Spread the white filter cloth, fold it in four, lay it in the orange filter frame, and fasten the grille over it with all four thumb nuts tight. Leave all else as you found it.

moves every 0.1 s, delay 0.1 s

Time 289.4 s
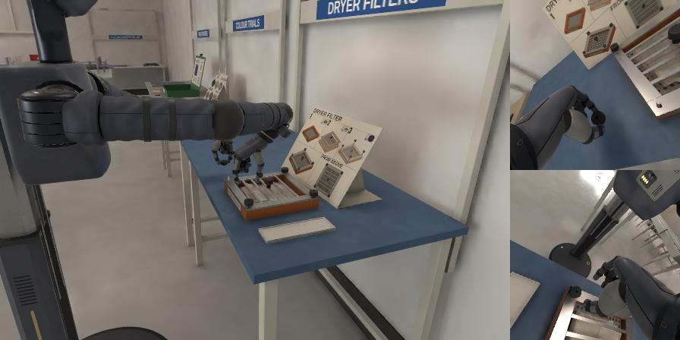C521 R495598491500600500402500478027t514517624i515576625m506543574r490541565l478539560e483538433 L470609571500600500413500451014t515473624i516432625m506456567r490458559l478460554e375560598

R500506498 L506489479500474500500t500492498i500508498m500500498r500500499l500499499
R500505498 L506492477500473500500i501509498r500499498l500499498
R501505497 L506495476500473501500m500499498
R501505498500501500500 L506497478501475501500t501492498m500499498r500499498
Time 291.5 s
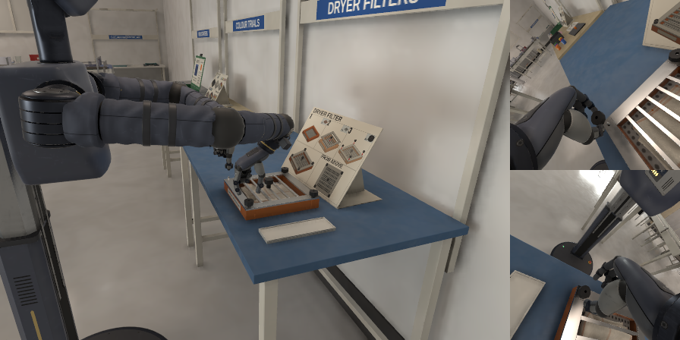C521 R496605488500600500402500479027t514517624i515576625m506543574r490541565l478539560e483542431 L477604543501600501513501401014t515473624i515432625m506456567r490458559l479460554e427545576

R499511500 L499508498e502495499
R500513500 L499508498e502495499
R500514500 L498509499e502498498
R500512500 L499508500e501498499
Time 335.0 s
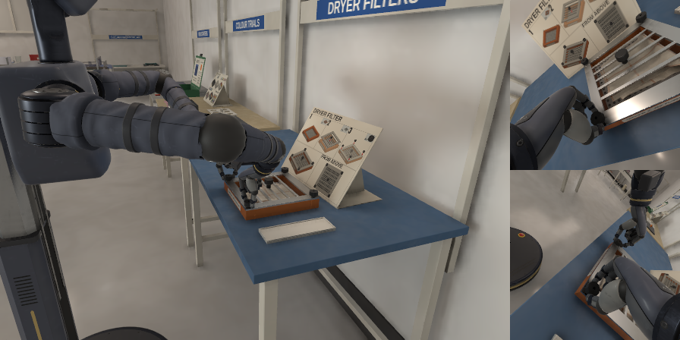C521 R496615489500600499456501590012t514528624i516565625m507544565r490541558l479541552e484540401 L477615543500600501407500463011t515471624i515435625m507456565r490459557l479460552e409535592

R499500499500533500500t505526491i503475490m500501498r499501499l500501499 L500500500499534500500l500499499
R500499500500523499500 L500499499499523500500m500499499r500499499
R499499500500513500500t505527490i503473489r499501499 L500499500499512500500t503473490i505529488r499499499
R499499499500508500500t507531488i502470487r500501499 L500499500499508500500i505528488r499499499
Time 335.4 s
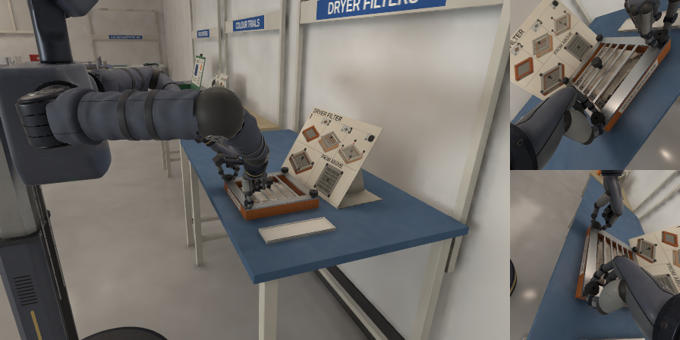C521 R496615489500600500497500600012t513528624i520565625m507545563r490542557l478542551e484528398 L477615543500600500400500505012t515472624i515435625m507455563r490458556l478458551e401532596

R498499499500507499500t508533486i501468485 L500499499500507500500
R499499500500507499500t509533486 L499499499500507500500e500494500
R500499500500507500500t507531488i506470487 L499500498500507500500t504469488i503531486r500499500
R499500500500507500500t506529489i505472488 L499500498500507500500t506466485i502535483
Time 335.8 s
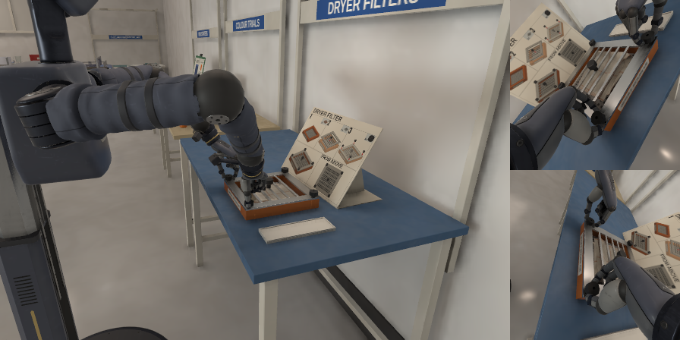C521 R496615489500600500509500600012t515528624i516565625m507545562r490543556l478542551e484521401 L477615543500600500401500516011t513472624i519435625m507455563r490458556l478458551e400530596

R498500501500506500500t504527490i504473489 L499499499500507500500t507464484i504535482
R498500499499506500500t503526490i504475490 L499499501500507500500t508466485i507533484
R496500498499506501500t504526491i502475490e496482518 L499500500500507500500t507467486i506532485
R496500500499507500500t510533486i497467483e500501498 L499499500500507500500t506468487i506531486
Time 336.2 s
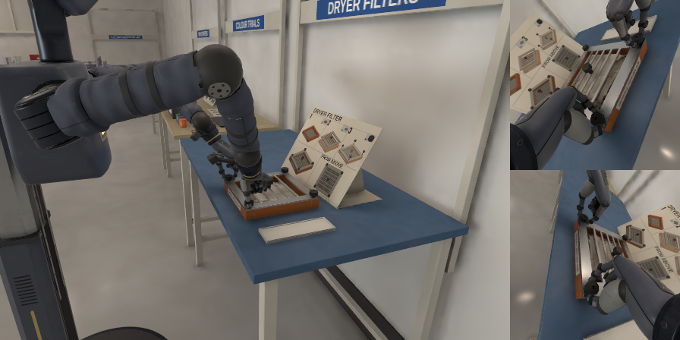C521 R496615489500600500519500598012t512529623i519565626m507545562r490543556l478542551e482511410 L477615543500600500404500527012t515472624i515435625m507455563r490457556l478458551e400528596

R500499500500508499500i507467485e503514485 L499499499500507500500t504470488i506530487
R500499499501508500500t508530488i505470487 L499500499500507500500
R499499500500509500500t507528489i505472488e503524478 L499500499500509500500e507487496
R498499500499510500500t505527490i505473489 L499500499500511500500t502471489i505529488
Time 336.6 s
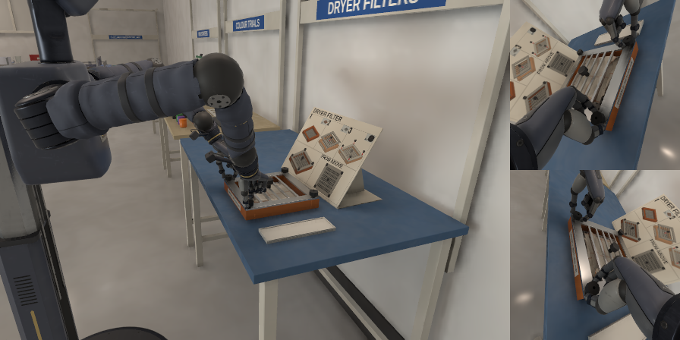C521 R496615488500600500530500595012t517528624i516565625m507545562r490543556l478542551e483514406 L477615543500600500407500538012t516472624i515435625m507455563r490457556l478458551e401525595

R498499500500512500500t504527490 L499500499500512500500
R499499500500512500500t504526491i505474490 L498500499500512500500e512479490
R499499500500512500500t503526491 L498500499500511500500t504469488i503531486e510487492
R498499500500512499500 L499500499500511500500t507466486i503534484e502501499
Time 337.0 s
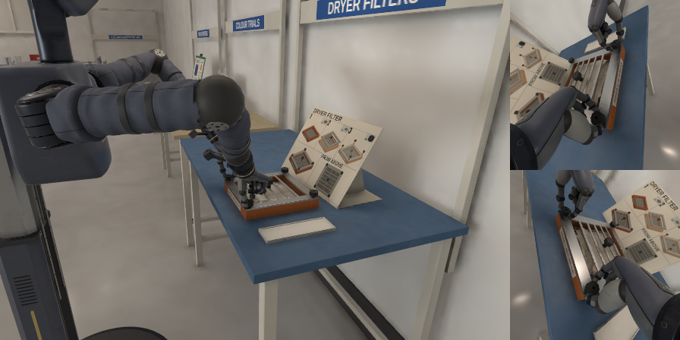C521 R496615488500600500547500589012t517528624i518565626m507545562r490543556l478542551e484523399 L477615543500600500416500554011t513471624i519435625m507455563r490457556l478458551e406516592

R497499501500512499500t504529489i501470487 L499500499500512500500t508466485i503534483
R498499501500512500500t506532486i501466483 L499499500500512500500t508466486i505532485
R498499501500517500500t508533485 L500500500500518500500t507468487i506530487e487537511
R499499500500525500500t507532486i504468485 L499500499500526500500e489544509
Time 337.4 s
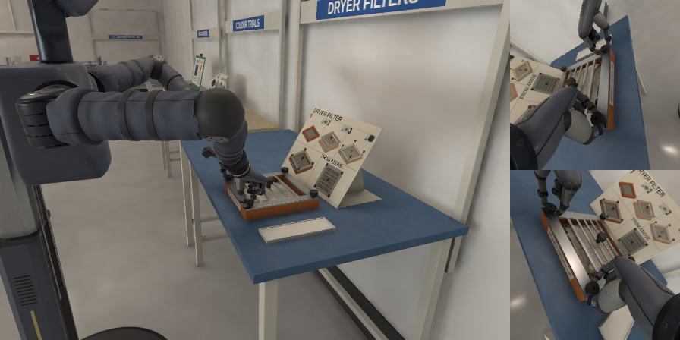C521 R496615488500600500563500578012t516528624i516565625m507545562r490543556l478542551e484528398 L477615543500600501427500569012t516472624i515435625m507455563r490457556l478458551e404522594

R499499500500530500500t505530488i505470487 L498499500500530500500t503470488i506528488
R499499500500535500500t505529489i505471488e503513522 L498500500500535500500i505528488e502514498
R499499501500542500500t504528489i504472488 L499500500500542500500t501472489e521520489
R499499500499542500500t505527490i505473489 L499500499500542501500i505528489
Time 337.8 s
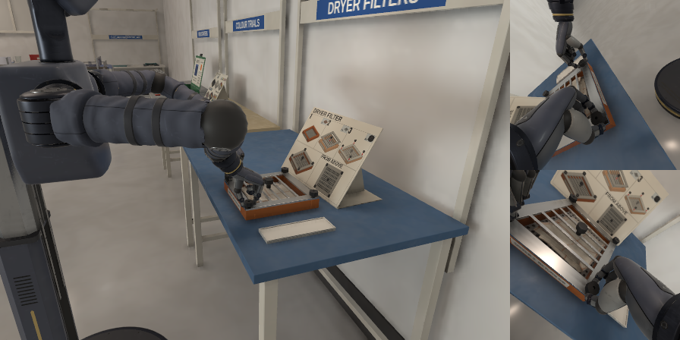C521 R496615488500600501592500539012t517528624i515565625m507545562r490543556l478542551e485534403 L477615543501600501469500595012t517472624i516435625m507455563r490457556l478458551e403535595

R499499500499536500500t505526491i504474490e500512531 L498500500500535501500
R499499500499523500500t508527490i501472488 L498500500500523500500t503470488i503530487
R499499500499510500500t511531487i502469486 Lt503469488i503531486
Rt511530488i505472488 L498499500501502500500
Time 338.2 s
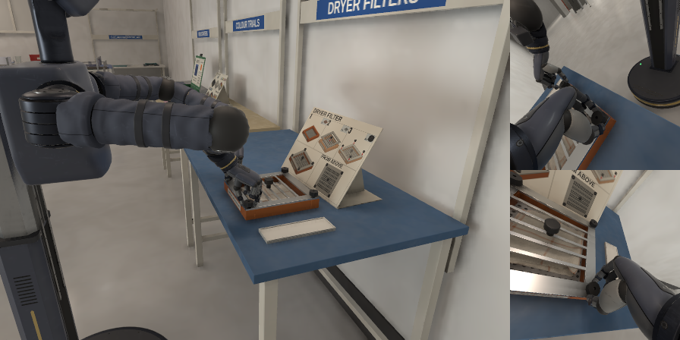C521 R496615489500600501600500496012t512528624i516565625m507545562r490543556l478542551e485539414 L477615543500600499512501599012t517472624i515435625m507455563r490457556l478458551e412541589

R499499499t511528490i503473489 Lt502471488i505530487
Rt510528489i502471488 Lt502472489i505528488
Rt510531487i502468485
hold
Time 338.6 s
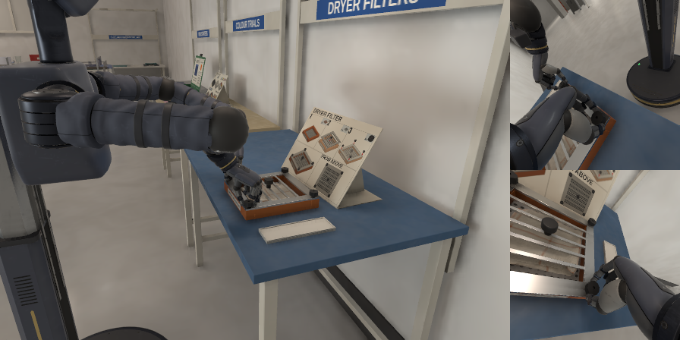C521 R496615488500600500600500495012t514528624i518565625m507545562r490543556l478542551e485539415 L477615543501600500513500599012t516472624i519435625m507455563r490457556l478458551e413541589

Ri504469486 Lt503469488i502531486
Rt511531488i505471488 Lt503467486i502533484
R498498499t511529488i505472488
Rt510528489i505473489 Lt504468487i505532486
